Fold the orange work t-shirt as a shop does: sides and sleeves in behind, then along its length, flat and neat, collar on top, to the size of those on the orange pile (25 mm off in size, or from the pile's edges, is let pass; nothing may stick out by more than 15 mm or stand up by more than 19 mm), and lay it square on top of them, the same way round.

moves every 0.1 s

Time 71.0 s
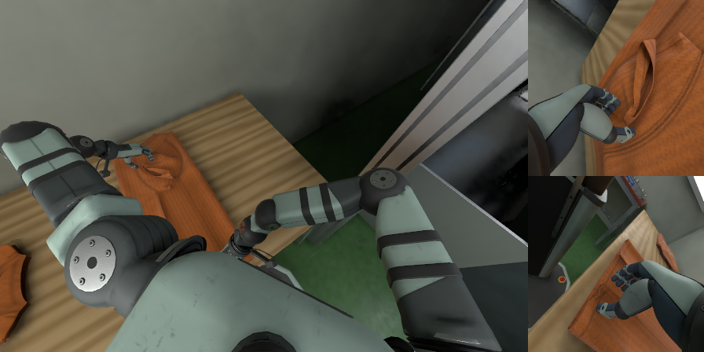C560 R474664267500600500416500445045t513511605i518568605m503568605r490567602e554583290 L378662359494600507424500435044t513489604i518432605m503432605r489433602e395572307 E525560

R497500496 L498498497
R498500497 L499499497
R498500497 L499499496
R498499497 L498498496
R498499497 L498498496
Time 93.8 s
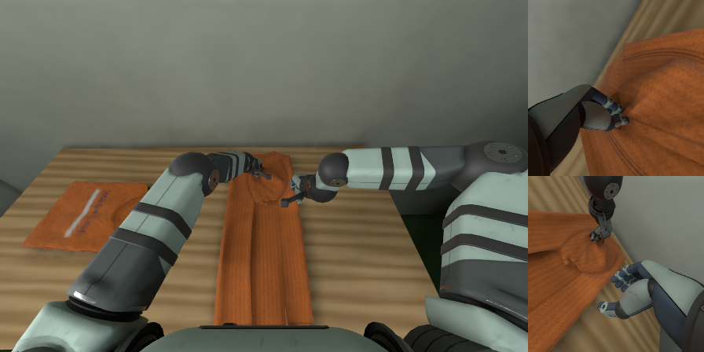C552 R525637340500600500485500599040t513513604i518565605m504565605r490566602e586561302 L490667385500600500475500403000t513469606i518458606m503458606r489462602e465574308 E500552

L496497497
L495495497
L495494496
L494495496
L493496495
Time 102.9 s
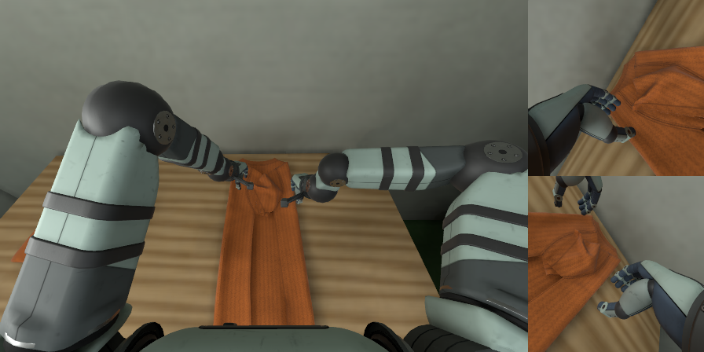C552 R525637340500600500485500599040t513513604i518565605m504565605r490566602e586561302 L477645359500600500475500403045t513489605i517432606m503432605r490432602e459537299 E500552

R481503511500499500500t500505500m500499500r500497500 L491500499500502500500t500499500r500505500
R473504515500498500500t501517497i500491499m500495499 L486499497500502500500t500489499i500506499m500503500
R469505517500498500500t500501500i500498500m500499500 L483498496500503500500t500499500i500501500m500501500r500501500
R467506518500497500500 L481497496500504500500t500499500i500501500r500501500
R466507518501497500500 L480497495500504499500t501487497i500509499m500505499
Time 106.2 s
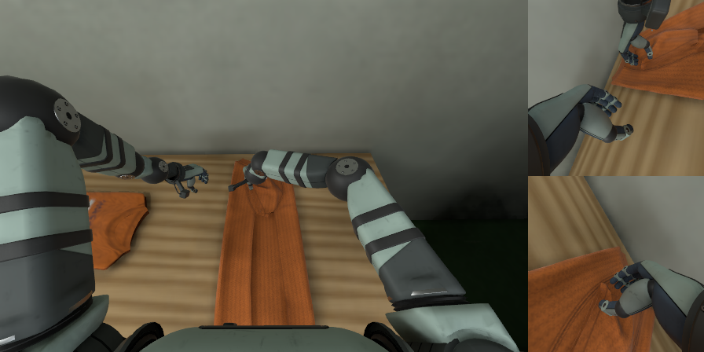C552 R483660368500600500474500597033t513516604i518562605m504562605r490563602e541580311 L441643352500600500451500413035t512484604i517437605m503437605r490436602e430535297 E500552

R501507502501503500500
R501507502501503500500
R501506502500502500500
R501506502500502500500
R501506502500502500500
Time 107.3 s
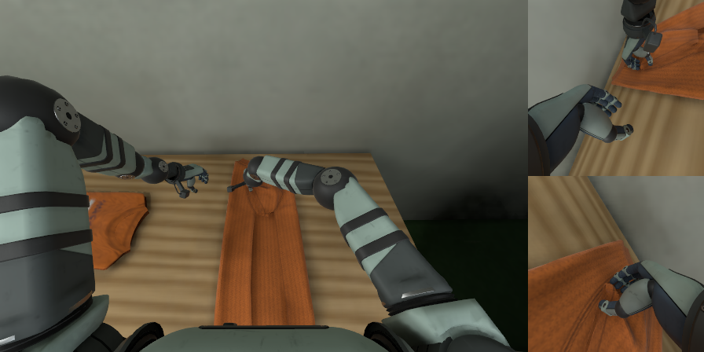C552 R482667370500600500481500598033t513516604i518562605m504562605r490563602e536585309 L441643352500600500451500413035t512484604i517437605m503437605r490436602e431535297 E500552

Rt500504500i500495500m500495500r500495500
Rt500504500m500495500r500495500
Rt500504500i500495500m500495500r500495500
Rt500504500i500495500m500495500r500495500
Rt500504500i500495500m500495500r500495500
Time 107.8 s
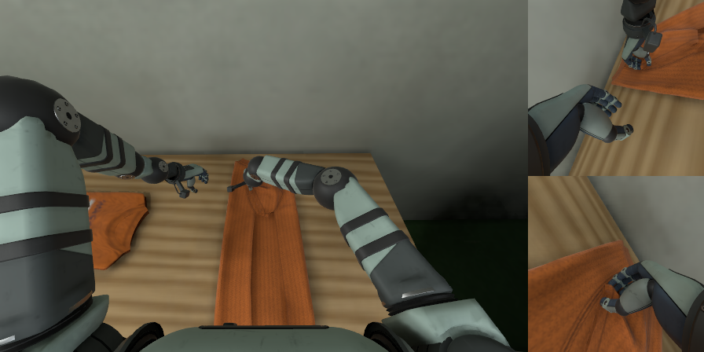C552 R482667370500600500481500598021t513521604i518555605m504555605r490556602e536585309 L441643352500600500451500413035t512484604i517437605m503437605r490436602e431535297 E500552

Rt500504500i500495500m500495500r500495500
Rt500504500i500495500m500495500r500495500
Rt500504500i500495500m500495500r500495500
Rt500504500i500495500m500495500r500495500
Rt500505500i500494500m500495500r500495500
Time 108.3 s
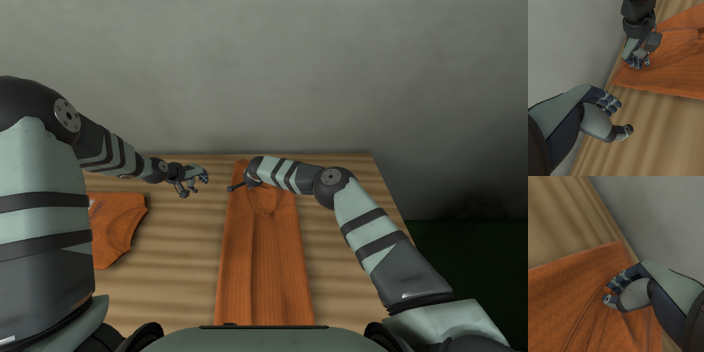C552 R482667370500600500481500598008t513527604i518547606m504547606r490548602e536585309 L441643352500600500451500413035t512484604i517437605m503437605r490436602e431535297 E500552

Rt500505500i500494500m500495500r500495500
Rt500505500i500494499m500494500r500495500
Rt500505500i500494498m500494500r500495500
Rt500507499m500494499r500495500
Rt501511497i499493498m500496498
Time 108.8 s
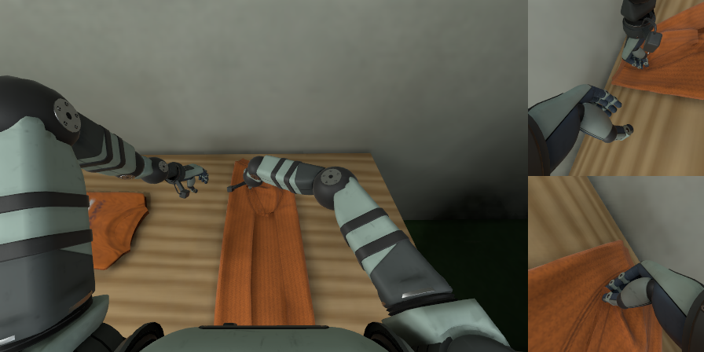C552 R482667370500600500481500598001t513529606i518543606m503542607r489541602e536585309 L441643352500600500451500413035t512484604i517437605m503437605r490436602e431535297 E500552

Rt503527488i498484493m501491494
Rt505539477i496476487m502487491
Rt507543473i497474485m501485491
hold
hold
hold
Rm501484490
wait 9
R502497499
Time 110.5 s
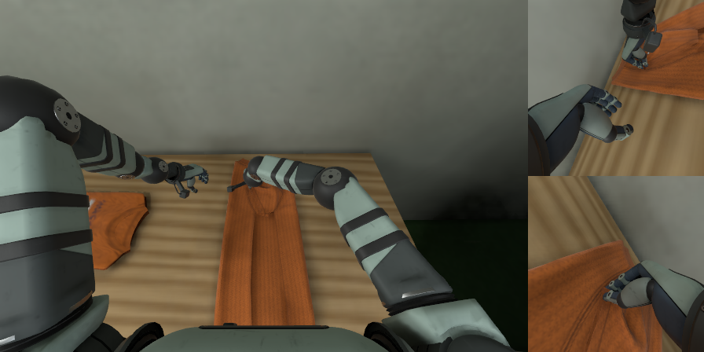C552 R482667370500600500481500598000t513531605i518542605m503543607r489539603e536585309 L441643352500600500451500413035t512484604i517437605m503437605r490436602e431535297 E500552

R502494499
R503490498
R504487498
R506485498
R508483498
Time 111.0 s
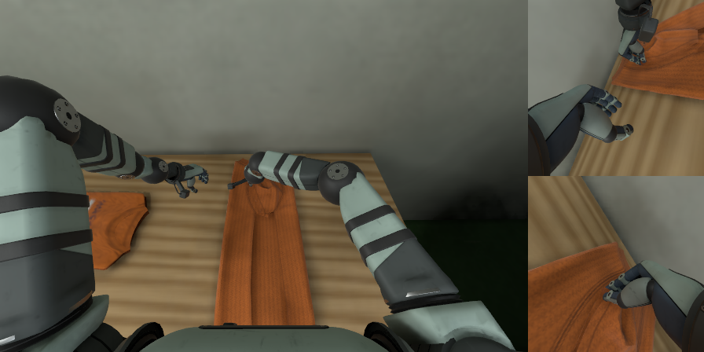C552 R484662370500600500481500598000t513531605i518542605m503543607r489539603e539581310 L441643352500600500451500413035t512484604i517437605m503437605r490436602e431535297 E500552

R510481497e514491503
R513480497
R516478496
R519475495
R523474494
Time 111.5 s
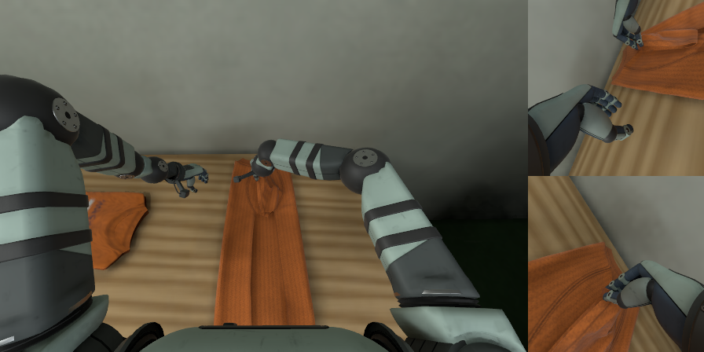C552 R491650369500600500481500598000t513531605i518542605m503543607r489539603e549573311 L441642352500600500451500413035t512484604i517437605m503437605r490436602e431535297 E500552

R525475493 L502499499
R526478493 L506499500
R527481494 L511499501
R528484494 L516500502
R528487494 L520501502
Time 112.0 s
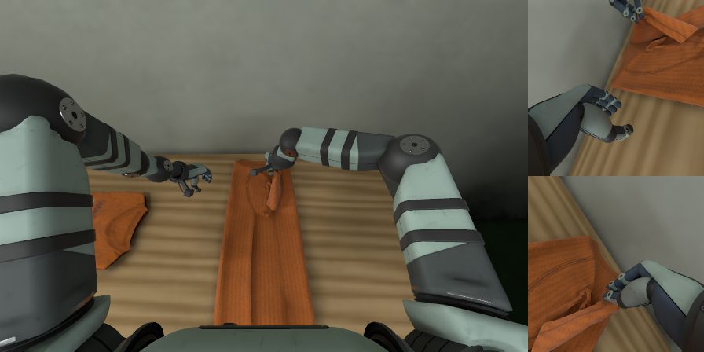C552 R505639366500600500481500598000t513531605i518542605m503543607r489539603e564564310 L445643353500600500451500413035t512484604i517437605m503437605r490436602e433535298 E500552

R528489494e526496494 L522501503
R528490494e528498492 L523501503
R529491494 L524501503
R529492495500501500500 L524501503
R529495495 L524500503
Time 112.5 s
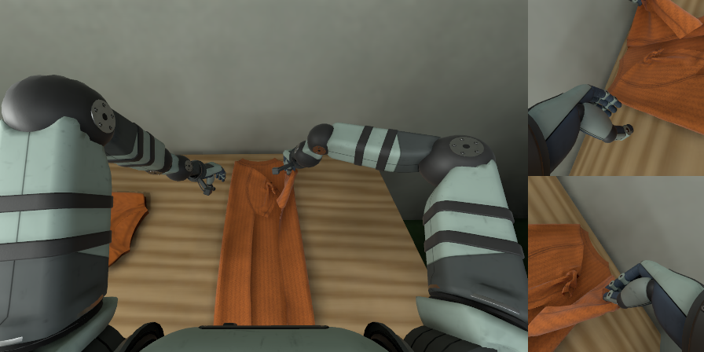C552 R520634364500600500482500598000t513531605i518542605m503543607r489539603e579562305 L457644355500600500451500413035t512484604i517437605m503437605r490436602e441536299 E500552

R528498495 L524500503
R528499495 L523501503
R528499496 L523501503
R528501498 L524501503
R528502499 L523501503
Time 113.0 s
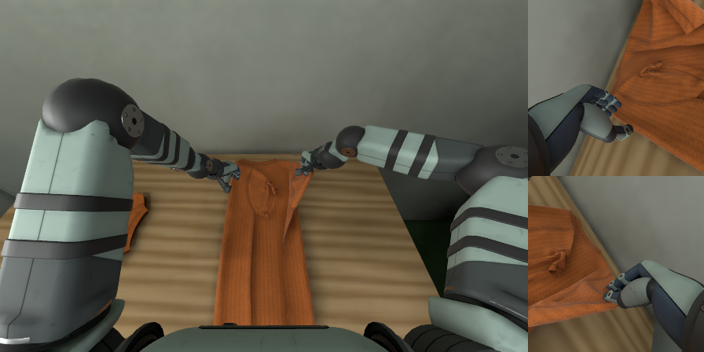C552 R535634362500600500482500598000t513531605i518542605m503543607r489539603e591561299 L470644358500600500451500413035t512484604i517437605m503437605r490436602e449537300 E500552

R527502500e518508489 L522501503
R523503500 L519500503
R519504500 L515500502
R514503500 L512500501
R507501500 L506500500
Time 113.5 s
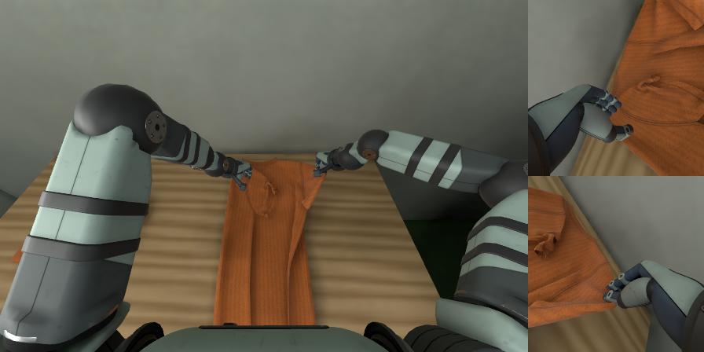C552 R547636363500600500482500598000t513531605i518542605m503543607r489539603e599564294 L480645360500600500451500413035t512484604i517437605m503437605r490436602e455539301 E500552

hold
hold
hold
hold
hold
R498499498 L498500499
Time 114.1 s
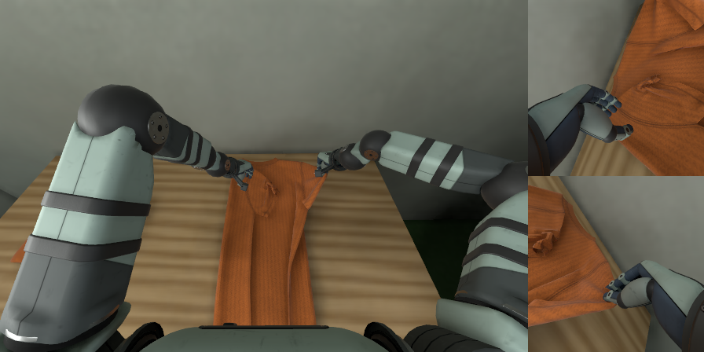C552 R548636363500600500482500598000t513531605i518542606m503543607r489539603e599564294 L480645360500600500451500413035t512484604i517437605m503437605r490436602e455539301 E500552

L497500499
hold
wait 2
R499499499
L502500499500502500500
L508502499500504500500
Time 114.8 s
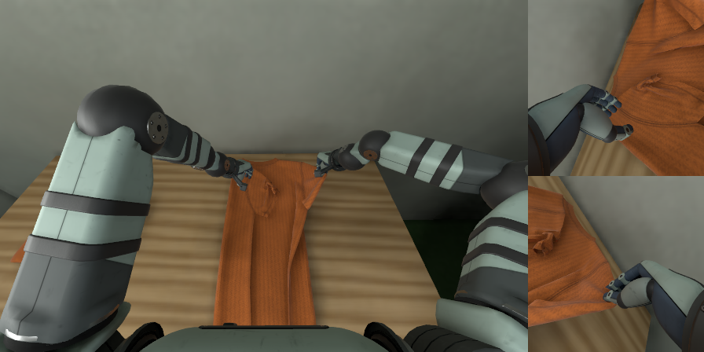C552 R548636363500600500482500598000t513531605i518542606m503543607r489539603e599564294 L480645360500600500450500413035t512484604i517437605m503437605r490436602e455540301 E500552

L514504500500505500500
L520506501501507500500
L523507501501509500500
L524509501500510500500
L523509502500510500500
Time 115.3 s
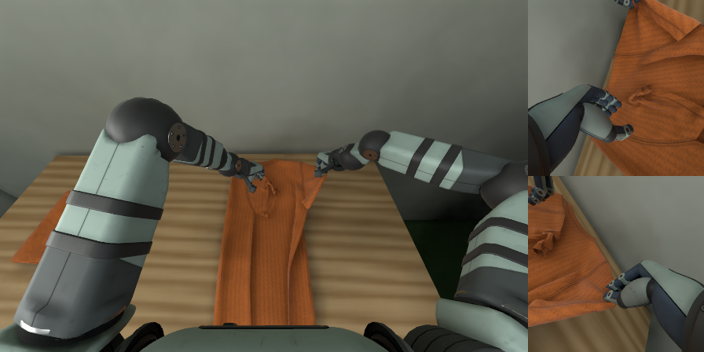C552 R548636363500600500482500598000t513531605i518542606m503543607r489539603e599564294 L491649361500600500439500421035t512484604i517437605m503437605r490436602e460545303 E500552

L522509502500510499500
L520509501500511499500e500519507
L517510500500511500500e497520508
L515510501500510500500
L513509501500510500500
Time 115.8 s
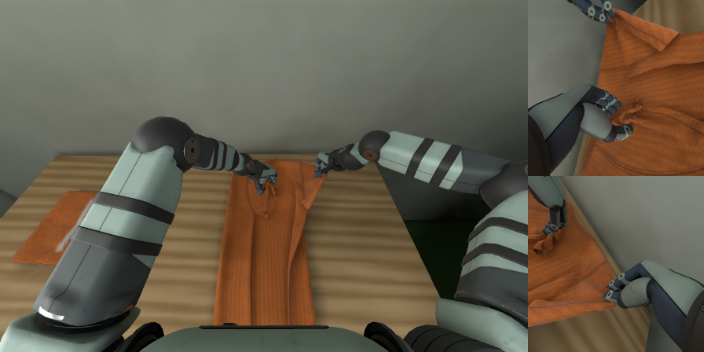C552 R548636363500600500482500598000t513531605i518542606m503543607r489539603e599564294 L502655363500600500424500435035t512484604i517437605m503437605r490436602e461555306 E500552

L512509500500510499500
L509510500501509499500
L506510499501507500500
L504510499
L504510499
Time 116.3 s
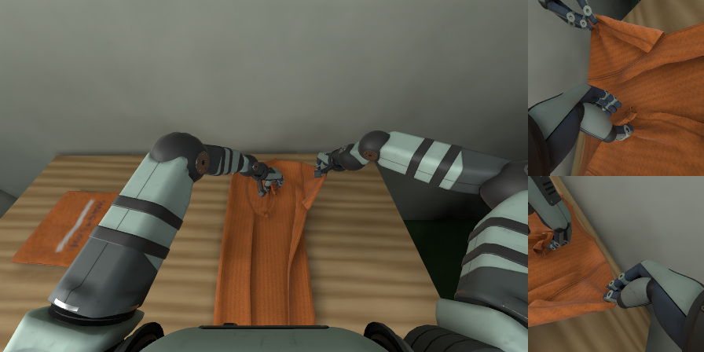C552 R548636363500600500482500598000t513531605i518542606m503543607r489539603e599564294 L506660363500600500416500446035t512484604i517437605m503437605r490436602e463563307 E500552

L503510499500500499500
L502510499
L501509500
L501508499
L500507498
